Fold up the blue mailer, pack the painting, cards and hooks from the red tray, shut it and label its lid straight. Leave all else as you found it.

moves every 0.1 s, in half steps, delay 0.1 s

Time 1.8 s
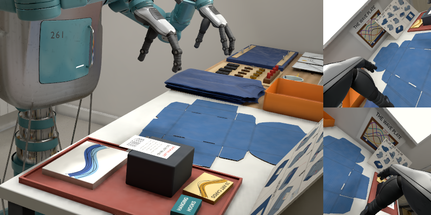C519 R503566533500600500579500439096t515488623i521606624m504606625e435528494 L547569613500600500421500561096t515512623i521394624m504394625e513566682

hold
R500492500e503516503 L500494500e499484508
R499478502e504536512 L499478502e498456521
R499462502e504540523 L499462502e496432526
R497458501e503534529 L497456501e494424526
R500466500e502534533 L500464500e495432524
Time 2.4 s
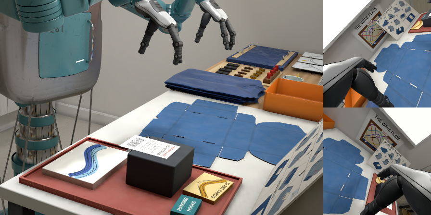C519 R503560533500600500579500439096t515488623i521606624m504606625e436533497 L547563613500600500421500561096t515512623i521394624m504394625e513558685

R503484499e506544533 L503482499e496450520
R503498497e507540525 Le499474513
Re504522510
hold
R497498501
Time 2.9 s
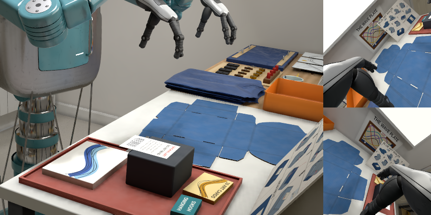C519 R504557533500600500579500439096t515488623i521606624m504606625e437542503 L547560613500600500421500561096t515512623i521394624m504394625e513547689

hold
B499501502
B493507512
L500500500 B484517529
B474526546
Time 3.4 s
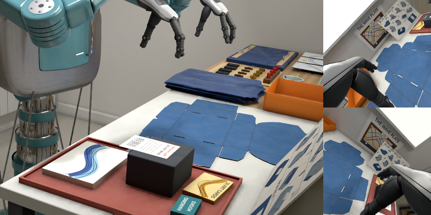C519 R505557537500600500581500441096t515488623i521606624m504606625e438542505 L547560618500600501419500559096t515512623i521394624m504394625e511547692

B468531556
B468530556
B474525546
B483517530
B494507512
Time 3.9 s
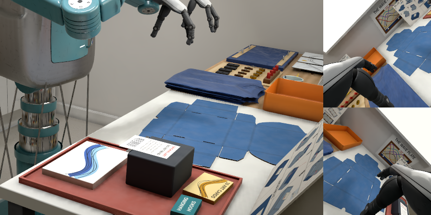C519 R512557580500600499590500457096t515488623i521606624m504606625e453542534 L538560667500600499410500543096t515512623i521394624m504394625e490547731

hold
hold
hold
hold
hold
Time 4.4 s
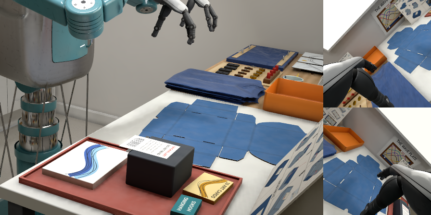C519 R513557581500600500591500458096t515488623i521606624m504606625e454542537 L538560668500600500409500542096t515512623i521394624m504394625e487547735

hold
hold
hold
R509524467500498500500e481494466 L516528472500498500500
R519548432500496500500e462502444 L533556444500496500500
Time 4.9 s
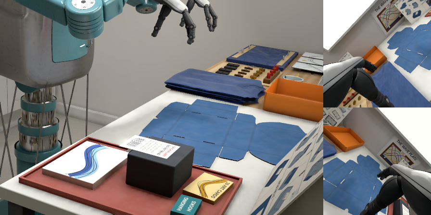C519 R513557581500600500591500458096t515488623i521606624m504606625e454542537 L538560668500600500409500542096t515512623i521394624m504394625e487547735

R524560410502496501500 L543568427501494503500
R523558412502496501500 L542566429502494501500
R521558416500494500500 L539566432500494500500
R523558417500494500500 L539568432500494500500
R524558415500496500500 L542570429500494500500
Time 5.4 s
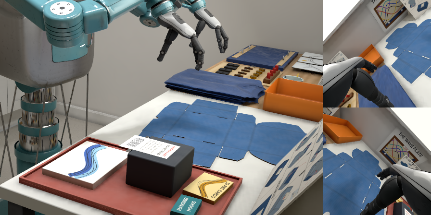C519 R519572559499600500593501462096t515488623i521606624m504606625e444546524 L549578651498600501407498537096t515512623i521394624m504394625e495559719

R522558414500496500500 L542568429500494500500
R521558416500496500500 L541568430500494500500
R522556418502496501500 L540568432500494500500
R523558417502496501500 L541568430500494500500
R523558417500494500500 L540566432500494500500
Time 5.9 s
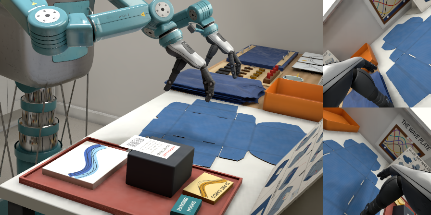C519 R525588537497600501594503466096t515488623i521606624m504606625e436550519 L560595633497600501405496532096t515512623i521394624m504394625e499566700

R521558416 L534556443
R521558416500496500500 L526544457499496497500
R524560415500494500500 L514524476
R522558418
R515536448
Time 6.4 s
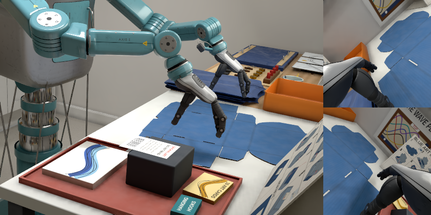C519 R532603515496600501595504471096t515488623i521606624m504606625e437552520 L567606621497600501404496529096t515512623i521394624m504394625e501568685

R506512481
hold
L500502500
hold
R502512501 L500512500
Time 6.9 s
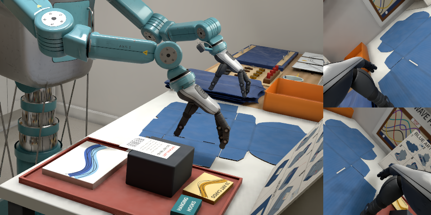C519 R533606510497600501596503471096t515488623i521606624m504606625e439552523 L567606621497600501404497529096t515512623i521394624m504394625e500569685

R502534501 L502532501
R501546503 L502548501
R502546501 L503548499
R502538501 L501538498
R500534500 L500532500500500500500
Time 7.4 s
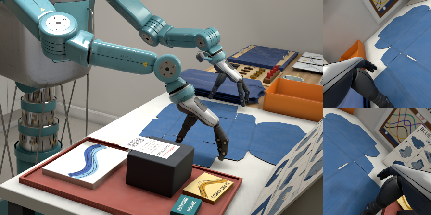C519 R533615510497600501596503471096t515488623i521606624m504606625e441554526 L567616621497600501404497529096t515512623i521394624m504394625e499571684

R500528500 L499528502
R499524502 L497524501
R497526501 L497526501
hold
hold
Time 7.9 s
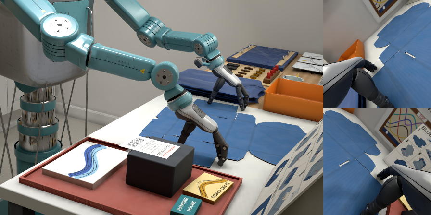C519 R534619510500600500596500470096t515487623i521606624m504605624e442556528 L567619621500600500404500529096t515513623i521394624m504394624e497572684

Rm501502501
hold
R493522501m501503502 L497520501m501499502
R490516503503498508500m501504502 L492514503
R485508505t501502501 L487508505
R485506505 L490504504
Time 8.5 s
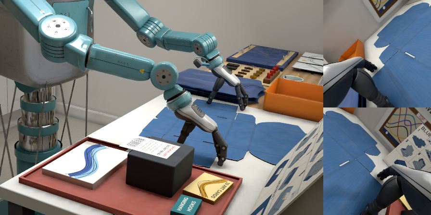C519 R533619510500600500596500471096t515488623i521606624m504607626e441556527 L567619622500600500404500529096t515512623i521394624m504391625e497573684

R488502504 L490502503m500504501
R492502503t500499500m501498500
Rm501496501 L497502503m500506501
Rm501495501 Lm500507501
Rm500494501
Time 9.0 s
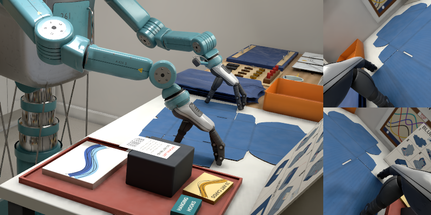C519 R531618511498600501596502471096t516488623i521606624m505611625e438557525 L565618622498600501404498529096t515512623i521394624m504391625e497573686

Rm500493500 Lm500506501
R497504501m500493500 B496500500
Rm500494500 B483500500
B468500500
Rm500494502 B459500500
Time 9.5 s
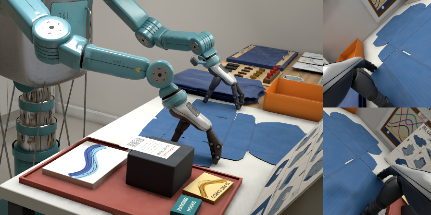C519 R528618512498600501596502471096t516488623i521606624m504608624e436557526 L562618623498600501404498529096t515512623i521394624m504393625e494573687

Rm500495502 Lm500505501 B461500500
B472500500
hold
Lm500502500
Rm500498500 Lm500501500
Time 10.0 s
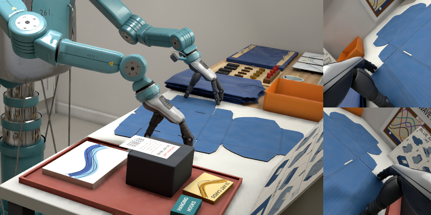C519 R513618519498600501596503471096t516488623i521606624m504604626e421557533 L547618630498600501404498529096t515512623i521394624m504396626e479573694

Rm500502500 Lm500498500
Rm500505500 Lm500495500
Rm499506500 Lm500495500
Rm499506500 Lm500494500
Rm499507499 Lm500494499
hold
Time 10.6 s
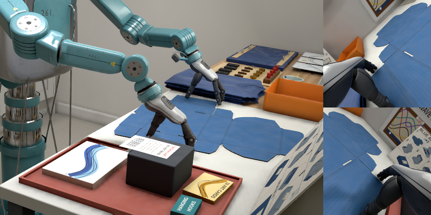C519 R514618519498600501596502471096t516488623i521606624m504603626e421557533 L548618630498600501404498529096t515512623i521394624m504397626e480573693

Rm500505499 Lm500496499
R500502500500500500500m500504500 L500502500500500500500
R482502508500502500500 L490500504500502500500
R453500520500506500500 L471500512500504500500
R430500528501508503500m500499500 L458500518499506502500m501500501
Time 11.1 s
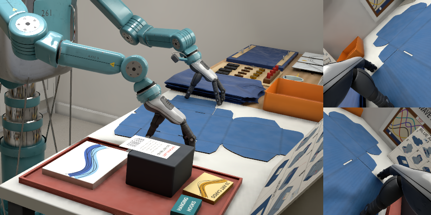C519 R513618519498600501596502471096t516488623i521606624m504610625e419558532 L547619630498600501404498529096t515512623i521394624m504391625e479574695

R423502531501508503500m500498500 L453502520501508503500m500502501
R425504530501508503500m500496500 L453502520501508503500
R425504530501506503500m500496501 L453504520501508503500m500503500
R425504530501506503500m500495501 L453504520499508502500m500503500
R423504531501508503500 L453504520499508502500i500501500m500503500
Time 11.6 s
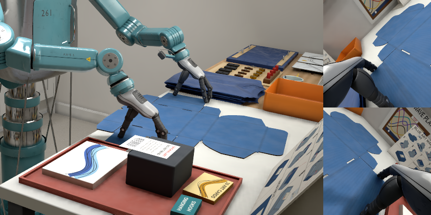C519 R496618526498600500594502465096t516488623i521606624m504610624e401563522 L537618635498600501406497535096t515512623i521394624m504391625e474576705

R420506532501510503500m501495501e438500481 L451504519501508503500
R417506535503510503500 L449504520501508503500m500503501
R435506527503506503500m500495501 L459504516501506503500
R467506512 L481504510501504503500
hold
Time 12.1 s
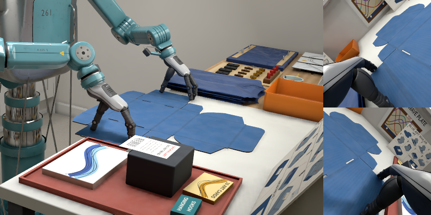C519 R476618534498600501591502458096t516488623i521606624m504608625e385564518 L524618639498600501409498541096t515512623i521394624m504393625e469578714

R500506500 Lm500503501
Rm500496502
L498504499
R495506502 L497506501i500501500
R492508503 L494506504
R490508504m500495501 L491506505i500502501m500504501
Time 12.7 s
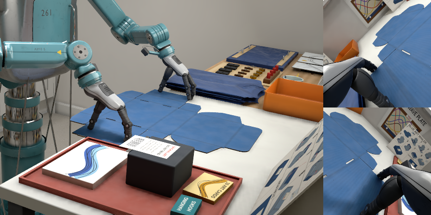C519 R474618535498600501591502458096t516488623i521606624m504607625e384564518 L523618640498600501410497543096t515512623i521394624m504393625e468577715

R490506504 L491504505i500505502
L495504502
Rm500495501 Lm500504500
Li500504501
hold
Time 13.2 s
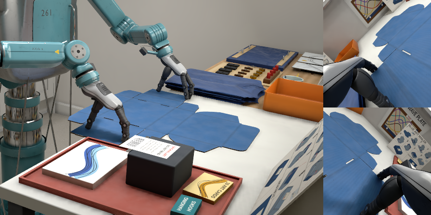C519 R472618535498600501591502458096t516488623i521606624m504607625e383563517 L521618641498600501410498543096t515512623i521397625m504394626e468577716

Rt500503501 Li500504501m500503500
R506496496t500507501i500495501m500494500 L504494495502498501500t500494501i500507501m500501500
R517478485 L513478490t500489501i500506500m500499500
R523468486501496503500i500495501 L512466487t500492501
R519468495500492500500t499503501i500497501 L500464494499506502500m500501500
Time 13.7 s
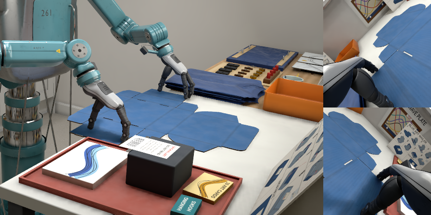C519 R473617535497600501591503458095t516493624i521602625m504603626e384563517 L521617640497600501409497542094t515509624i521403626m504397625e469577715

R519476516501482498500t499500500i500499500m500498500 L471470501497530501500t500491501i500505500m500506500
R527484539501470498500 L444474510498560499500t500498500i500501500m500503500e501464565
R540488566499454497500 L419478513497584497500m500505500
R552492590499442497500t500499500 L403482510496596498500m500505500
R561492611499436497500 L395488503496594498500m500505500
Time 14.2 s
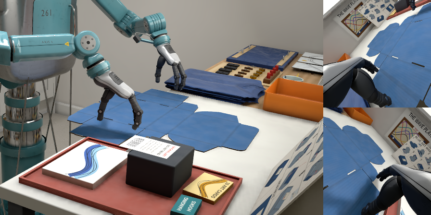C519 R480611541498600501598502479089t515495624i521599625m504599625e390561517 L512609640499600501431498572081t515499625i521406625m504400625e470570725

R564494625501434498500e583500534 L395496494496582498500m500503500
R558496623502436496500e583496536 L391502488499574497500
R545498611502440496500 L383506480499568493500m500501500
R532502597501446498500 L382510476497564490500
R523508581501450498500 L386514473496558488500
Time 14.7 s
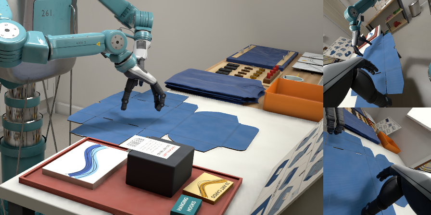C519 R495609572500600500593500536090t515494624i521599625m504599625e410562527 L484608638504600499497501600080t515501624i521406625m504405625e469565732

R519518566500454500500 L403522473496546483500
R516528556500456500500 L420528474494532478500
R511530541500468500500 L437542479488520467500
R505528524501482498500 L448558483480514453500
R501524509 L462564487478508448500
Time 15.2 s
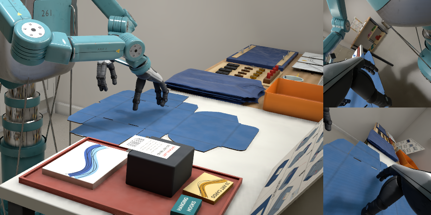C519 R499614589500600500572501569090t515494624i521599625m504599625e421562536 L462614631522597491534501594080t515501624i521406625m504405625e464573728

R499522502500498500500 L479558489477504450500
R501522498 L496548490481502458500
R500524500 L506538491483500467500
R498526499 L517526490488500476500
Rm499503501 L526516489493500484500
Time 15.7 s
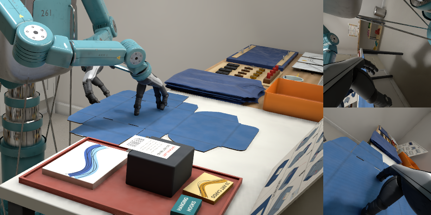C519 R500618590502600501570498572090t515493624i521599625m505597625e421564539 L458627627557578474538502592080t515501624i521406625m504405625e445581732

Rm499504501 L529508488497500492500
Rt501503501m499505501 L526502489
Rm499506501 L518500492
Rt501504501 L510500496500500500500
Rm499507502
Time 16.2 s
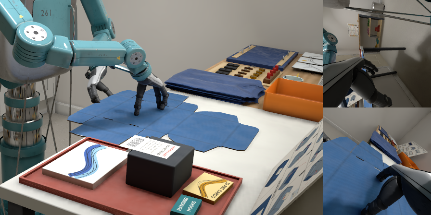C519 R500618591502600501570498572090t515492624i521599625m505596624e421564539 L464629624563572472539502592080t515501624i521406625m504405625e445582730

Rm498508502
Rt501504501
Rt501504501m498509501
hold
R497526497m498510500
Rt501505500 L504502500
Rm498511500
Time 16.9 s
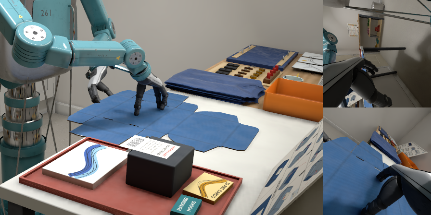C519 R500618590502600501569498572090t515493624i521599625m504597625e421564538 L464629624563572472539502592080t515501624i521406625m504405625e445582730

hold
Rt501505501
Rm498510500
Rt501505502 L503498499
L503486499
Rt501506502 L503474497
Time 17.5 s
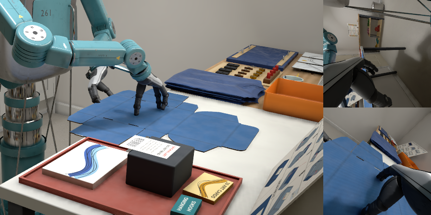C519 R500618590502600501570498572092t515493624i521599625m504601625e421564538 L465629624563572472539502592080t515501624i521406625m504405625e445582730

L503468497501500503500
Rm499506501 L506464496502500505500
L508464497501500507500
Rt500504501i500497501m500500501 L510462496501498507500m498500500
Rt500508501i500495501m500497500 L513462495503498510500
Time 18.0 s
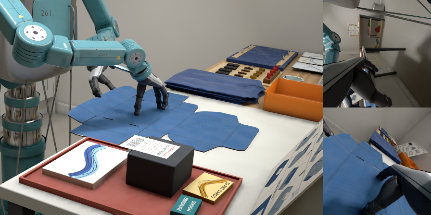C519 R500618590502600501570498572092t515494625i521599625m504602625e421564539 L465621624561574473539501592080t515501624i521406625m506406625e450581730

Rt500512502i500492501m500495500 L516462492505500515500m497499500
Rt500514502 L519466490506500517500
Rt500513502 L522466487506498517500m497499500
Rt500510502i500497501 L529466486507498520500m497499500
Rt500508502i500499501m500497501 L534468486508500523500
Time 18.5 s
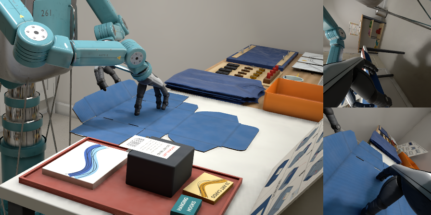C519 R500618591502600501570498572090t515493624i521596626m504600625e421564539 L468613623553581477539501592080t515501624i521406625m505406626e459578726

Rt500506501i500501500m500498501 L537474483508500523500
Rt500505501 L540480482508498523500
Rt500509501i500498500m500496501 L546488478507498520500m497499499
L550496477507498516500
Rt500508501 L550502477505498513500
